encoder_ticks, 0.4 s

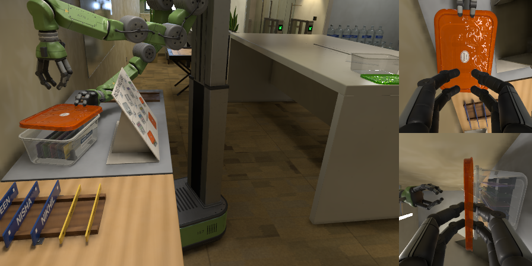R joints -20 -9 52 19 141 -59 61, 556 139 981, 52 85 8, 5 7 -100, 0, tips 19 -5 146, 18 8 146, -18 8 145, -18 -5 146. L joints 8 33 56 21 56 -142 17, 636 280 1115, 0 0 -100, -86 51 0, 20, tips 19 18 146, 18 -18 146, -18 -18 147, -18 18 147. Torso joints 819. Base. Camera 627 1438 1410, -40 -82 -41, -90 43 3
1825,1946,2635,2259,3658,1378,2743,0,19,-5,146,18,8,146,-18,8,145,-18,-5,146,2145,2421,2689,2288,2682,432,2238,20,19,18,146,18,-18,146,-18,-18,147,-18,18,147,819,0,0,2048

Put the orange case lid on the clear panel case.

1825,1976,2590,2251,3670,1366,2724,0,19,29,121,18,-36,112,-18,-36,112,-18,38,106,2145,2424,2691,2284,2685,429,2241,20,19,18,146,18,-18,147,-18,-18,147,-18,18,147,816,0,0,2048
